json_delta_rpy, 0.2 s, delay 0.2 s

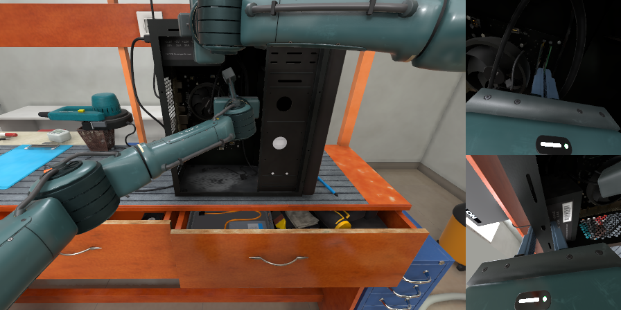R 629 72 1377, 96 29 0, 0 0 -100, 30. L 755 -2 1201, 100 5 -2, 5 -100 0, 3. Base. Head 0 29. Camera 119 1 1360, 88 0 -48, 0 -100 0

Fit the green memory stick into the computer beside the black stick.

{"right": {"position": {"x": -1.0, "y": -0.2, "z": -1.0}, "grip": 0.00}, "left": {"position": {"x": 1.0, "y": 0.8, "z": 0.0}, "grip": 0.00}}
